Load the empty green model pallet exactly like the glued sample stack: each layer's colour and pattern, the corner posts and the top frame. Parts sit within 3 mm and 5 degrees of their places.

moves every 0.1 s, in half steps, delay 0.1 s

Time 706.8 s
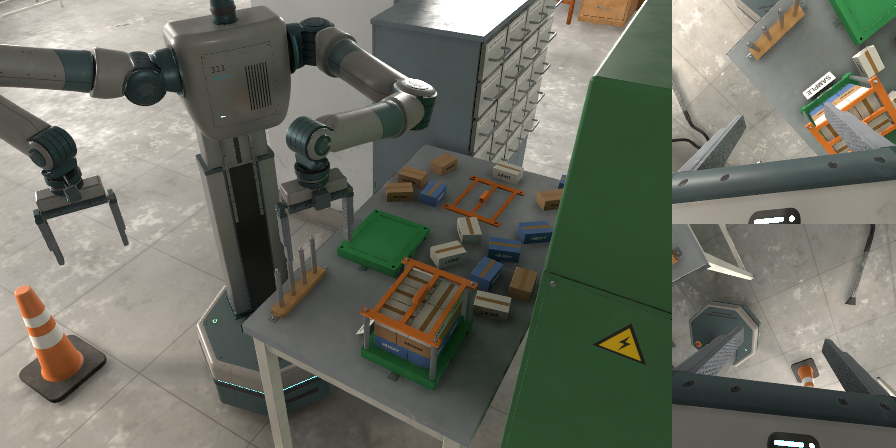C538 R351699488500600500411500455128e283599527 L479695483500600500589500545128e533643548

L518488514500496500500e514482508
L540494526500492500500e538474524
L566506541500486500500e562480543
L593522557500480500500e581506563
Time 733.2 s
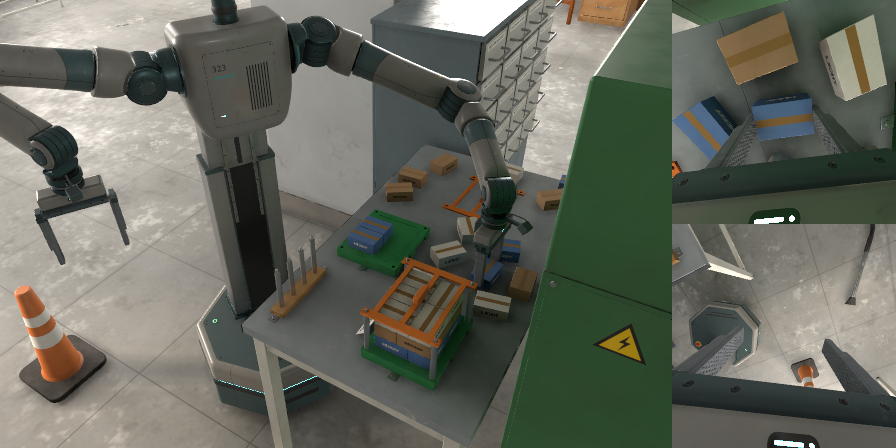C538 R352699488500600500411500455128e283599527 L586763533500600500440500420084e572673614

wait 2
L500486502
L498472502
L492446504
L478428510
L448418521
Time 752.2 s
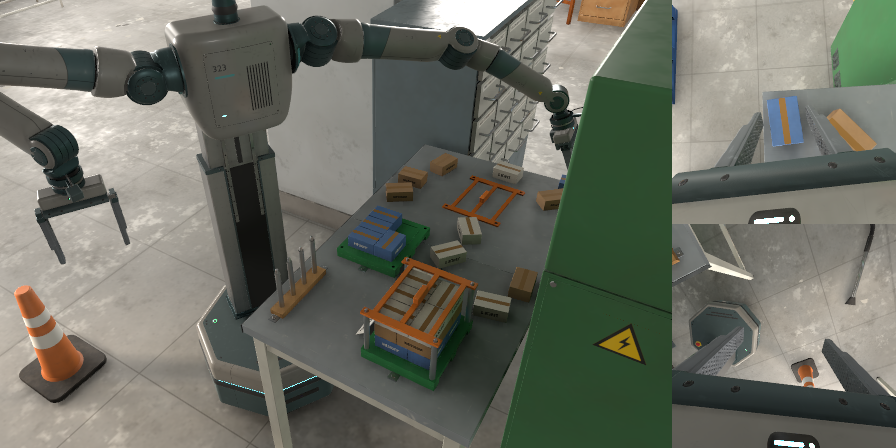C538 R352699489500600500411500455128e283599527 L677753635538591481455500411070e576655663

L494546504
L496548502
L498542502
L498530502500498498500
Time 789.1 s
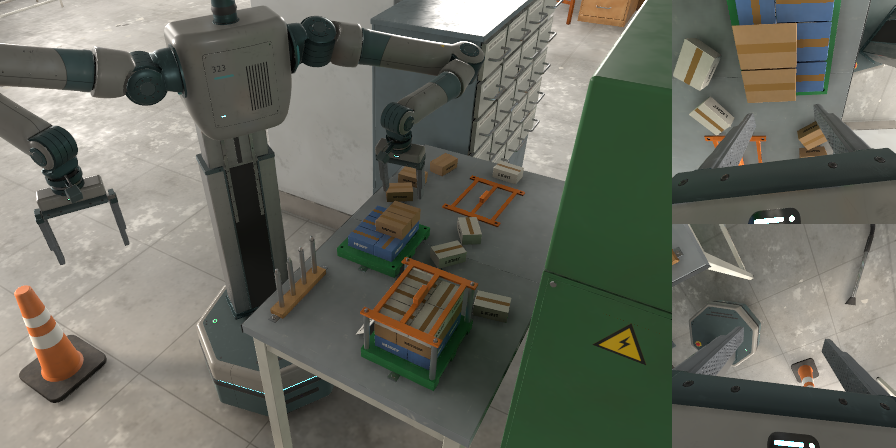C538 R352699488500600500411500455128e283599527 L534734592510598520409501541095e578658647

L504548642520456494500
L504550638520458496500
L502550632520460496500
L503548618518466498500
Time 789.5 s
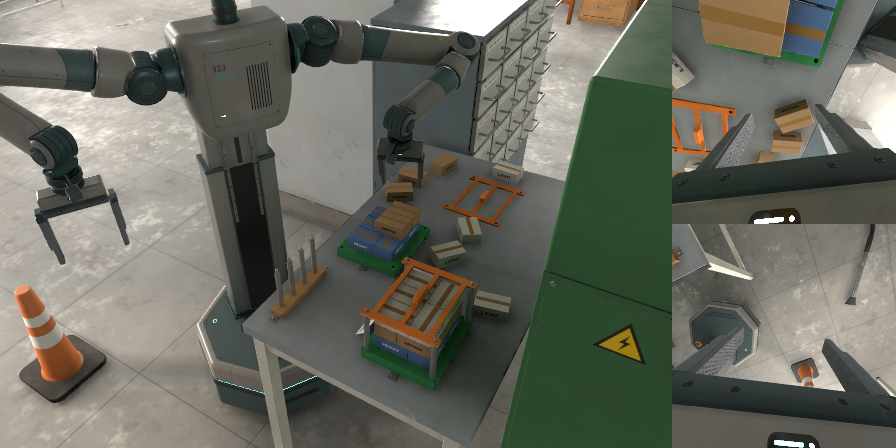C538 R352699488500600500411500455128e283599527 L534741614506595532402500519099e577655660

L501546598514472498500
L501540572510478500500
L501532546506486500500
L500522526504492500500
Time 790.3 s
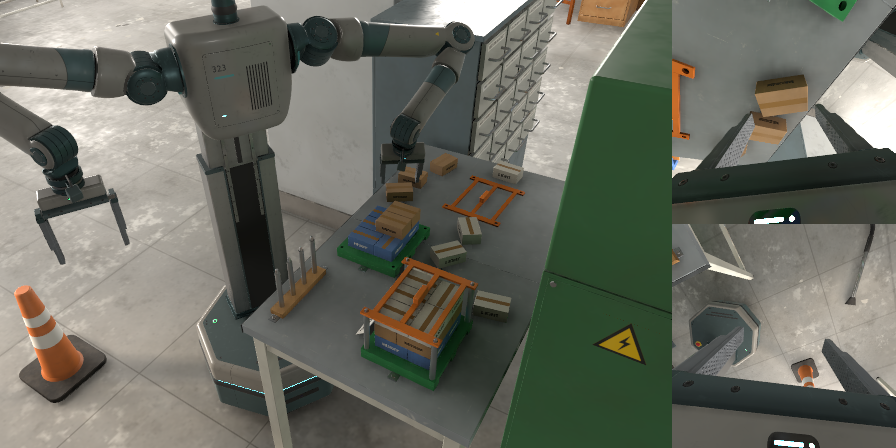C538 R352699488500600500411500455128e283599527 L534751634499591542400500498099e575653670

L498512502
L498524502
L498540502
L500548502
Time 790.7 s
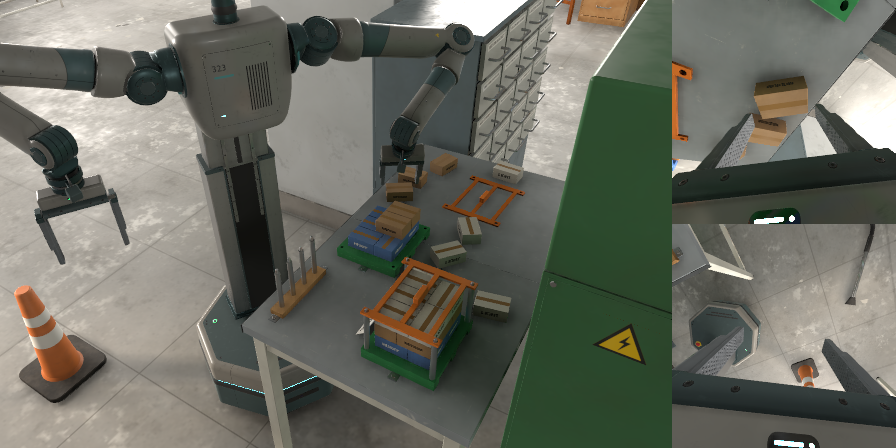C538 R352699488500600500411500455128e283599527 L534754634499591543400500498099e575653670

L500548502
L500542502
L500532502
L498520502498500500500
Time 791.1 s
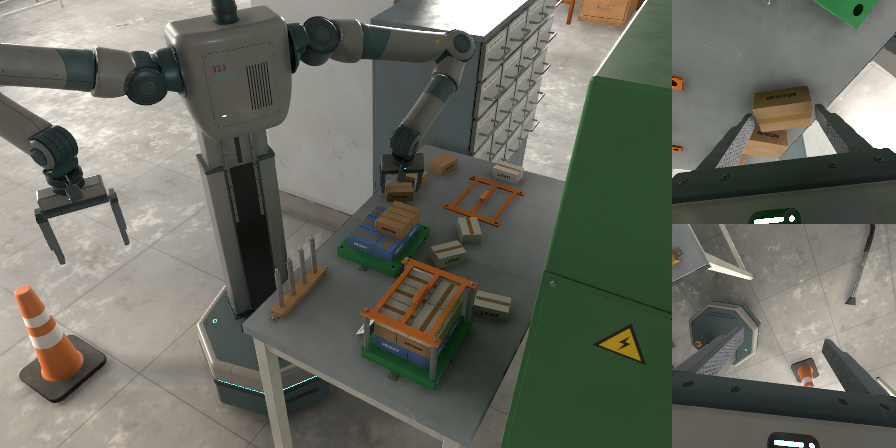C538 R352699488500600500411500455128e283599527 L534762634499590543400500498099e574658667

hold
hold
hold
L500500502500500500474
hold
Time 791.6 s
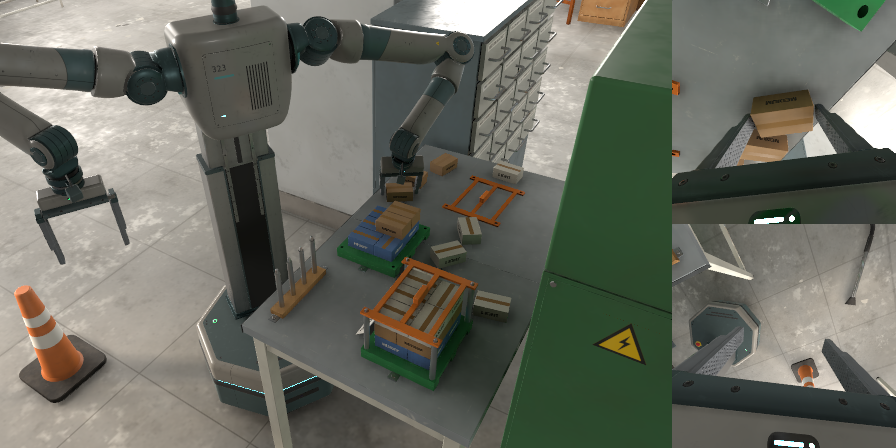C538 R352699488500600500411500455128e283599527 L534763634499591542400500498099e574659667

hold
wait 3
L500488502
L498474500
L492446490500492500500
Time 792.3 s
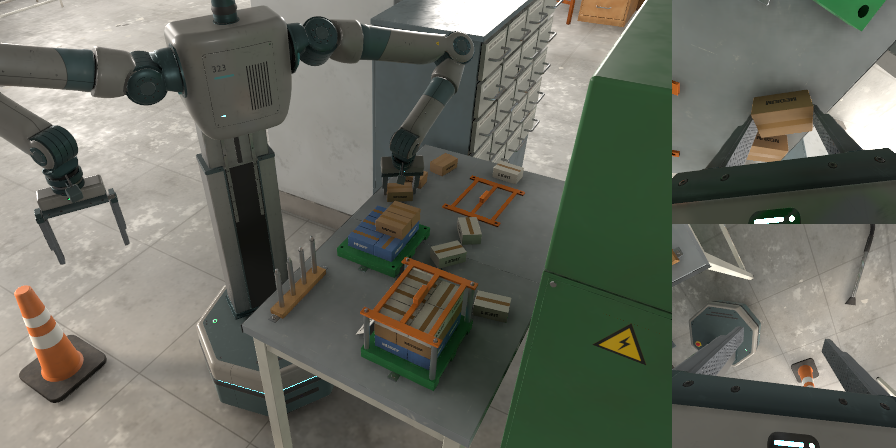C538 R352699488500600500411500455128e283599527 L534763634499591542400500498083e574659667

L486424474500484500500
L477410454500470500500
L467406438500460500500
L463412426500452500500e510488464
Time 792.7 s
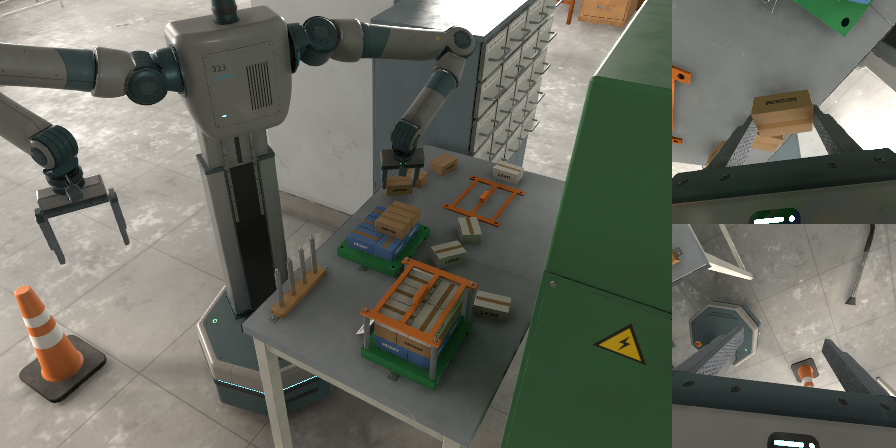C538 R352699488500600500411500455128e283599527 L533753631496591541400500491083e575655668

L459422420500450500500
L459432416500448500500
L459440416500448502500
L459444416500448502500
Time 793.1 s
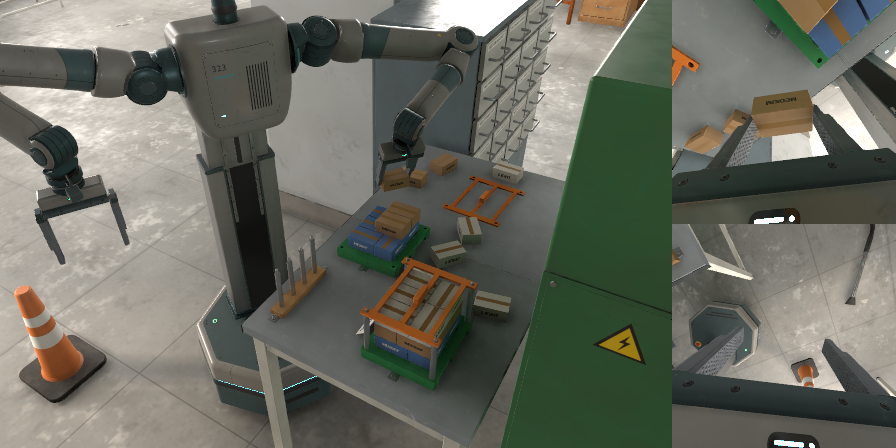C538 R352699488500600500411500455128e283599527 L527740618486591539406501465083e577654662

L459448416500448502500
L459454416500448500500
L461460414500448500500
L461470418500450500500
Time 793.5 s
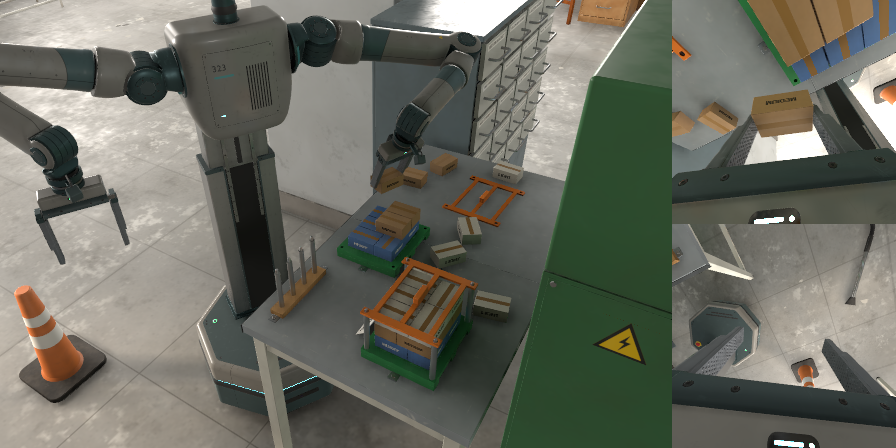C538 R352699488500600500411500455128e283599527 L520731603474591532422500437083e578656653

L465482420500452500500
L469504432498460500500
L475522446498468502500
L482530466498478502500
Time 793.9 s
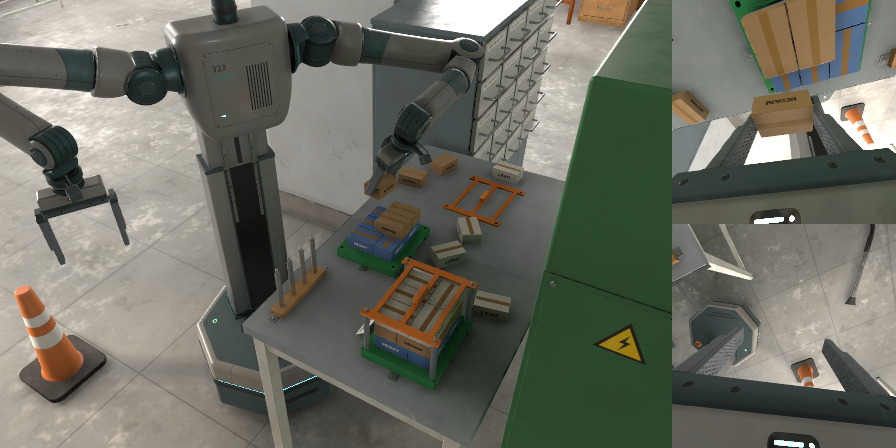C538 R352699488500600500411500455128e283599527 L515729591467591526439501421083e578658648

L490528484
L496520494
hold
hold
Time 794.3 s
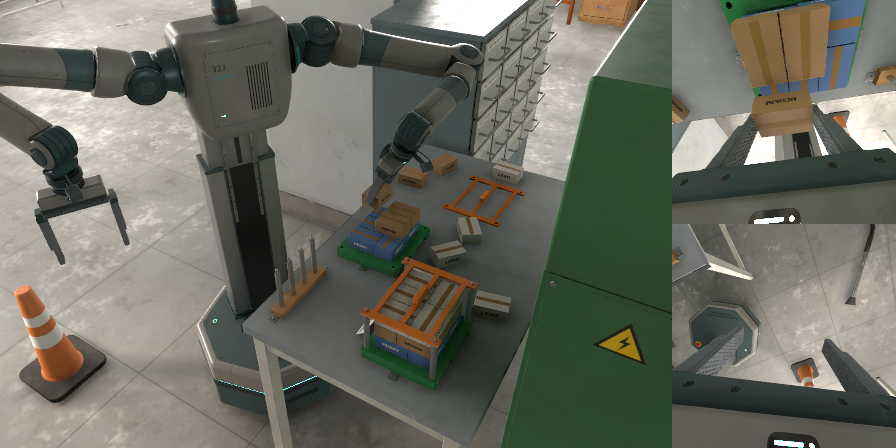C538 R352699488500600500411500455128e283599527 L513733587464591522447500415083e578660646

hold
L500498502
hold
L500500502
L502508502
L504520502502498500500
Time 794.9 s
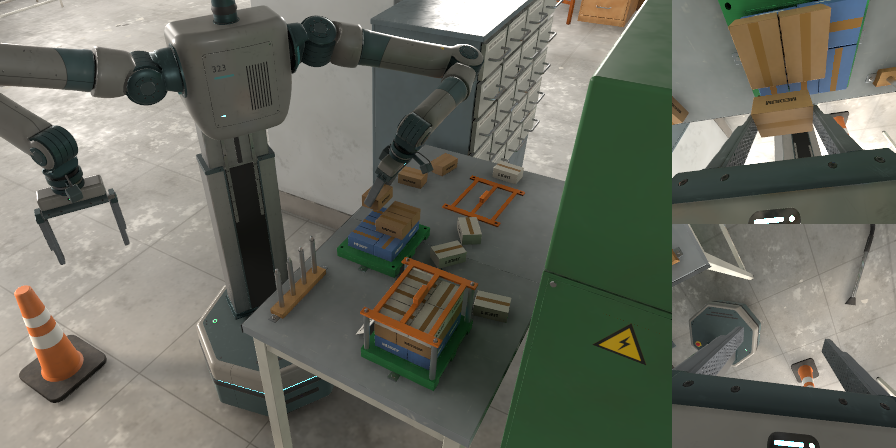C538 R352699488500600500411500455128e283599527 L513734587464591522447500415083e578661646

L504534500
L504542500
L506544498
L506542498
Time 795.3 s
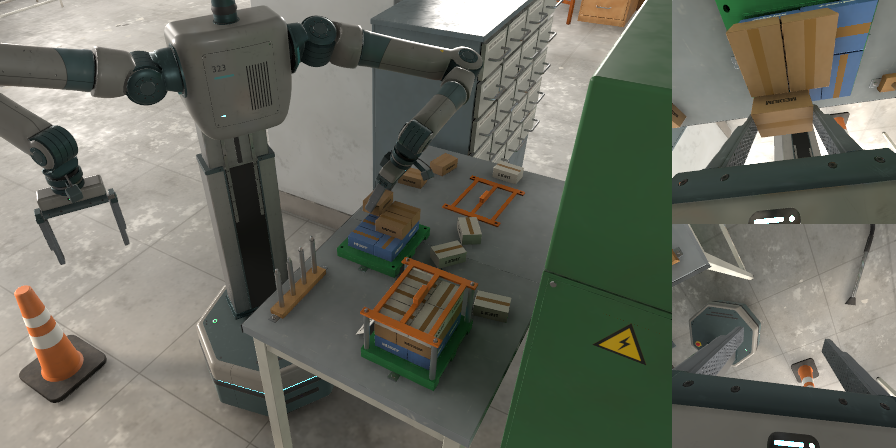C538 R352699488500600500411500455128e283599527 L514739586464590523447500415083e577663645

L504534498
L502526500
L500516502
L500510502
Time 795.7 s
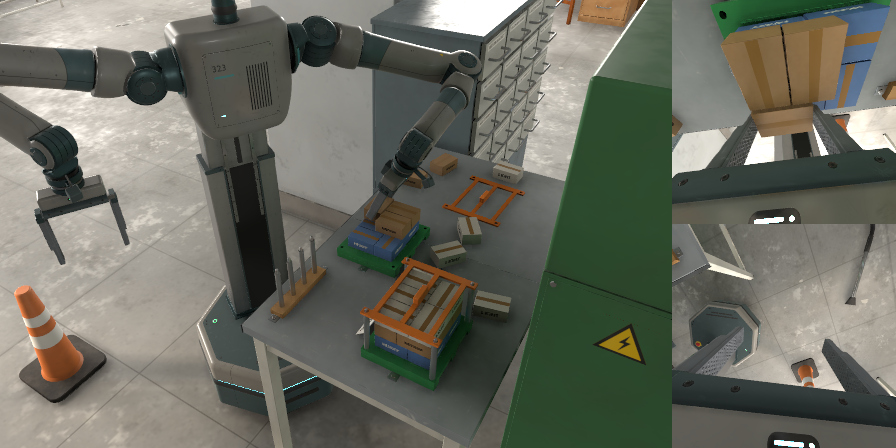C538 R352699488500600500411500455128e283599527 L515745586464591523447500415083e577665645

hold
hold
hold
L500500502500500500512
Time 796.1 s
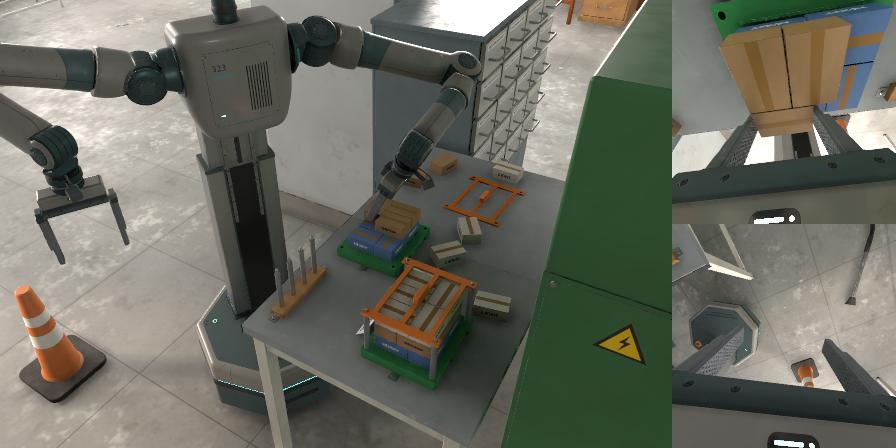C538 R352699488500600500411500455128e283599527 L515746586464591522447500415083e577666645

hold
hold
hold
L500492502
L500482502e504488498
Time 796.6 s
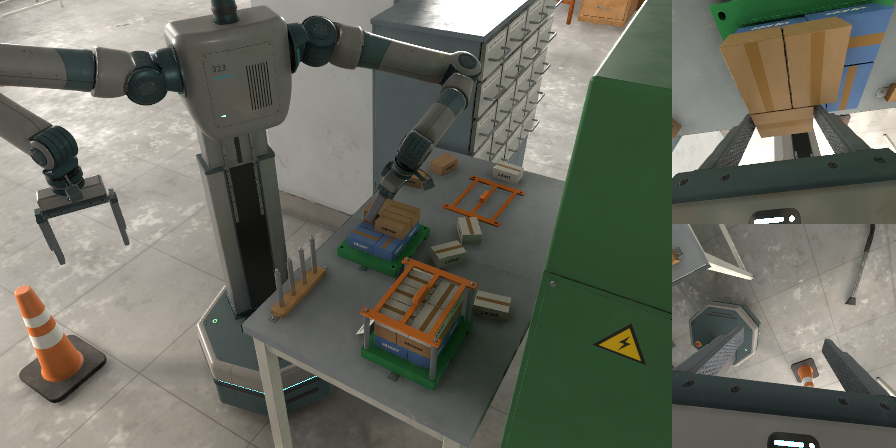C538 R352699488500600500411500455128e283599527 L515746586464591523447500415095e577666645

L500462502e506478498
L500440504
L508426516500502500500
L524428536500504500500
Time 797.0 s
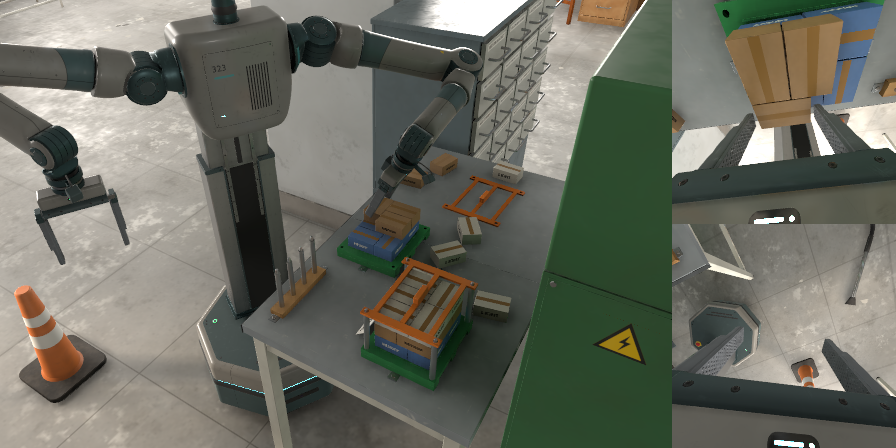C538 R352699488500600500411500455128e283599527 L515740586464591522447500415095e577663645

L543442565502506502500
L561464593502508504500
L575484611504508504500
L581500621504510506500
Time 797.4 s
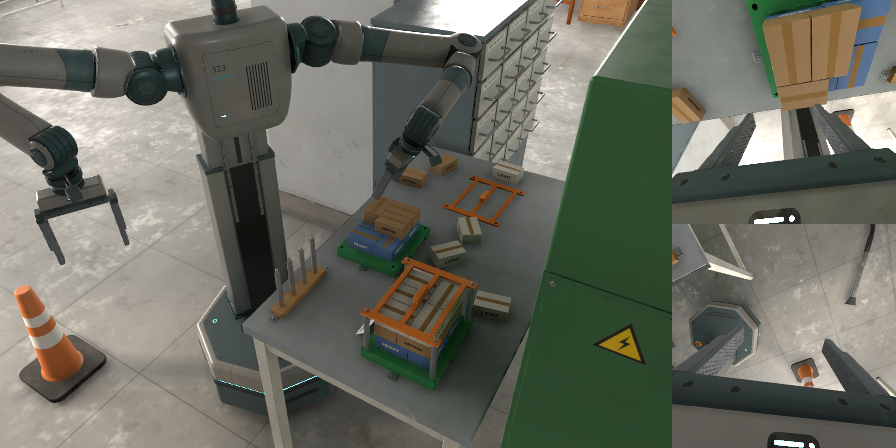C538 R352699488500600500411500455128e283599527 L522731596464590524445500417095e578655654

L585510623504510504500
L587518623504510504500
L587524625504510504500
L585528625504510504500
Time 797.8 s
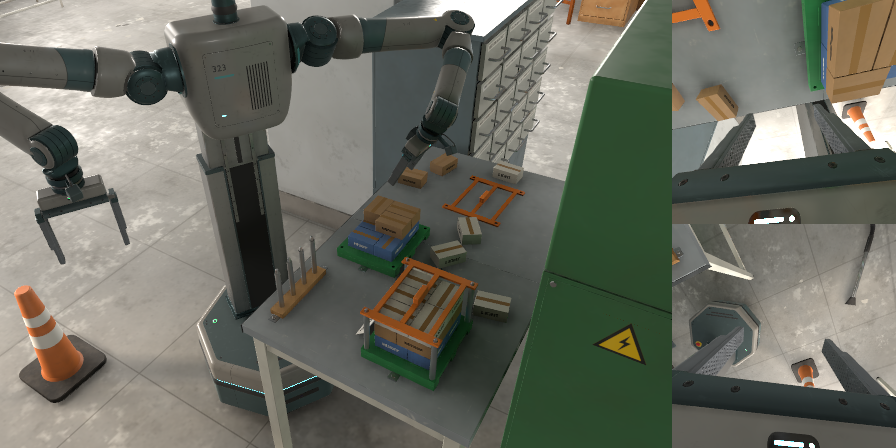C538 R352699488500600500411500455128e283599527 L535733615463589527440500420095e575645673

L585528625504510504504
L587528623504510502500
L587530623504510502500
L587530623504510502500
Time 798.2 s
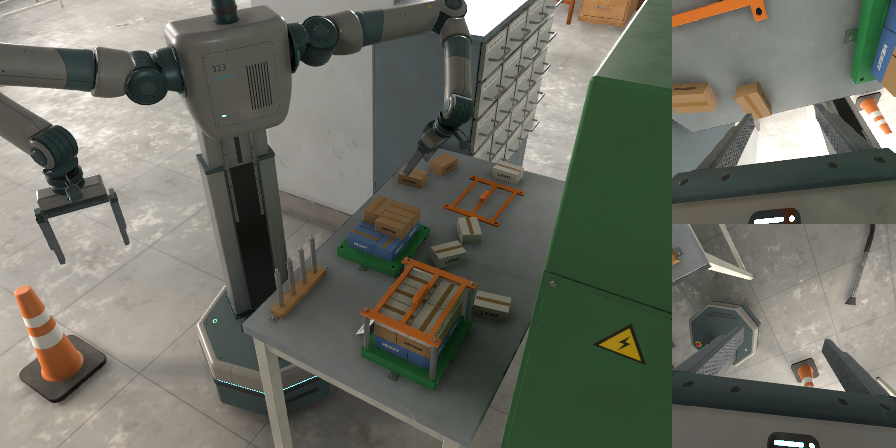C538 R352699488500600500411500455128e283599527 L548738635462587531436500423099e570635685

L587530623504510502500e480472538
L585530625504512502500
L585530621504512502500
L581528619504510502500
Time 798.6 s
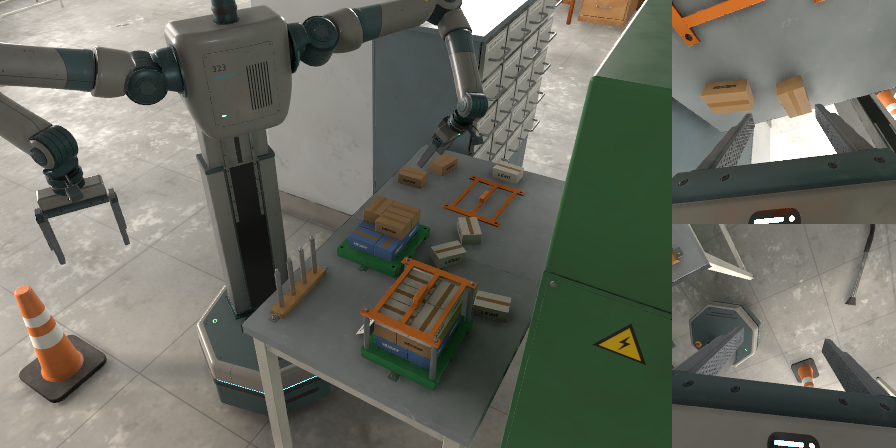C538 R352699488500600500411500455128e283599527 L561743654462586535432499427099e566630691

L573528607504510502500
L561528591
L545528569502506500500
L529526544
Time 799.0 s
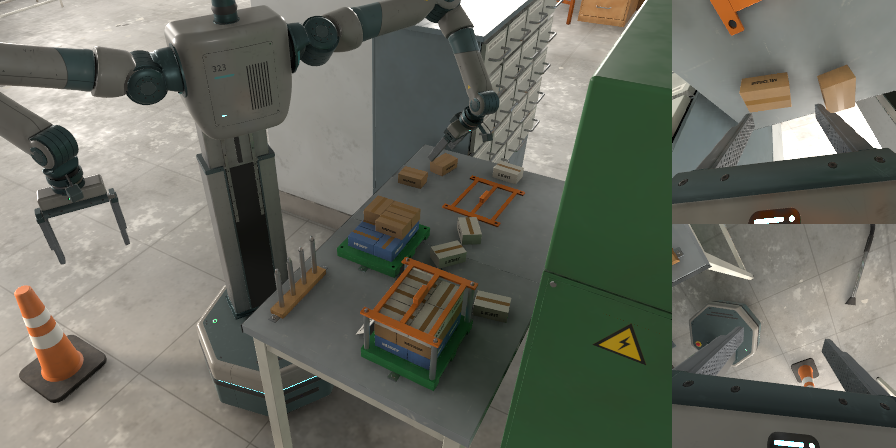C538 R352699488500600500411500455128e283599527 L572748671462584538429499430099e565628693

L516520526
hold
L502504504
hold
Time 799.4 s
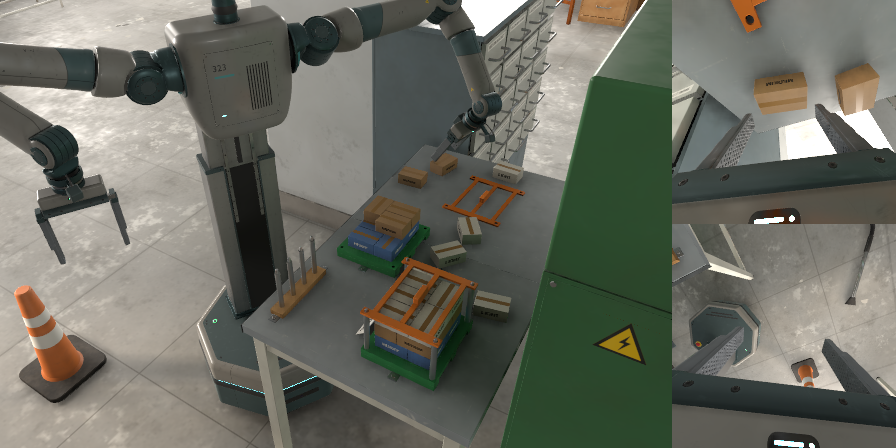C538 R352699488500600500411500455128e283599527 L575751675462584539428500431099e566630692

hold
hold
hold
L498498500
L496498498
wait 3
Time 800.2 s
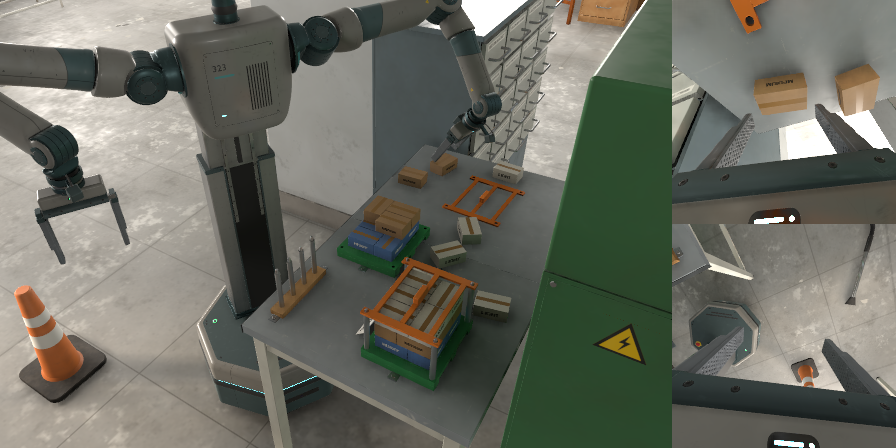C538 R352699488500600500411500455128e283599527 L575751675463584539428500431099e566630692

hold
L496510504
L496524508502500500500
L494538508
L496548506
